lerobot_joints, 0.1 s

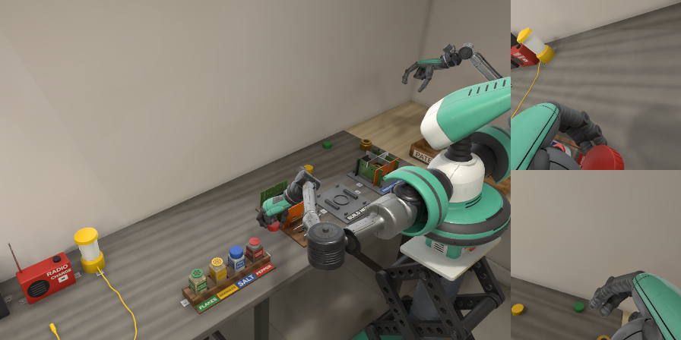R joints -11 90 53 105 107 -75 31, 445 -358 418, 14 45 -88, 99 -5 13, 60, tips 16 9 125, 24 84 125, 6 84 125, -10 41 66, -22 39 59. L joints 98 91 -100 132 47 -84 92, 407 389 118, 1 0 -100, -68 -73 -1, 36, tips 15 -20 124, 25 -71 125, 6 -71 125, -10 -42 57, -22 -41 52. Torso joints 281. Base. Camera -489 1158 1130, 66 -51 -56, -61 -79 0
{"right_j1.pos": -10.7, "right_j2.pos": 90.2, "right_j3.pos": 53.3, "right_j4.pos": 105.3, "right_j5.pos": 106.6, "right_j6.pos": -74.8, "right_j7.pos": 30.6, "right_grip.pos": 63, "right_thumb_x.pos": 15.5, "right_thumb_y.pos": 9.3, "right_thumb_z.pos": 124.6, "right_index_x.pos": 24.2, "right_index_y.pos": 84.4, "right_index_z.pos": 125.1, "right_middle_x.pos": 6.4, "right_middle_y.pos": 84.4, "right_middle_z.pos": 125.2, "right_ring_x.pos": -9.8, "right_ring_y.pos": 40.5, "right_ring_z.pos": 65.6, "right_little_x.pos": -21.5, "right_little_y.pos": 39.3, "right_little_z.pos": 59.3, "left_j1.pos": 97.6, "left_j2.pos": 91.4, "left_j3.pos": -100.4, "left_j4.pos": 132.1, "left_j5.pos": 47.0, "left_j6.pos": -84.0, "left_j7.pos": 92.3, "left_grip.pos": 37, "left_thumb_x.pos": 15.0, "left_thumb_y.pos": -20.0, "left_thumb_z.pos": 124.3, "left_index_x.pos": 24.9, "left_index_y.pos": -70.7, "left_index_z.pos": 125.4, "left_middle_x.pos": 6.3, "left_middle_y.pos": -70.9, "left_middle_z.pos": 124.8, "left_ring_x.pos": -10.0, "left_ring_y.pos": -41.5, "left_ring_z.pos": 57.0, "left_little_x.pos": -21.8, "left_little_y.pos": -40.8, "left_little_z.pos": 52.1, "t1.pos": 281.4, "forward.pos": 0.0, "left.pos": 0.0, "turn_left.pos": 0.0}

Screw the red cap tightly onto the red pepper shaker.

{"right_j1.pos": -10.7, "right_j2.pos": 90.2, "right_j3.pos": 53.3, "right_j4.pos": 105.3, "right_j5.pos": 106.7, "right_j6.pos": -74.8, "right_j7.pos": 30.6, "right_grip.pos": 63, "right_thumb_x.pos": 15.1, "right_thumb_y.pos": 8.6, "right_thumb_z.pos": 124.6, "right_index_x.pos": 24.2, "right_index_y.pos": 83.8, "right_index_z.pos": 125.1, "right_middle_x.pos": 6.4, "right_middle_y.pos": 84.3, "right_middle_z.pos": 124.9, "right_ring_x.pos": -9.9, "right_ring_y.pos": 40.5, "right_ring_z.pos": 65.7, "right_little_x.pos": -20.7, "right_little_y.pos": 39.4, "right_little_z.pos": 59.5, "left_j1.pos": 98.0, "left_j2.pos": 87.1, "left_j3.pos": -98.1, "left_j4.pos": 128.1, "left_j5.pos": 51.1, "left_j6.pos": -96.2, "left_j7.pos": 105.0, "left_grip.pos": 22, "left_thumb_x.pos": 17.7, "left_thumb_y.pos": -45.6, "left_thumb_z.pos": 117.3, "left_index_x.pos": 22.0, "left_index_y.pos": -57.4, "left_index_z.pos": 121.4, "left_middle_x.pos": 5.9, "left_middle_y.pos": -58.5, "left_middle_z.pos": 120.9, "left_ring_x.pos": -10.0, "left_ring_y.pos": -41.6, "left_ring_z.pos": 56.6, "left_little_x.pos": -21.4, "left_little_y.pos": -40.8, "left_little_z.pos": 52.0, "t1.pos": 281.4, "forward.pos": 0.0, "left.pos": 0.0, "turn_left.pos": 0.0}
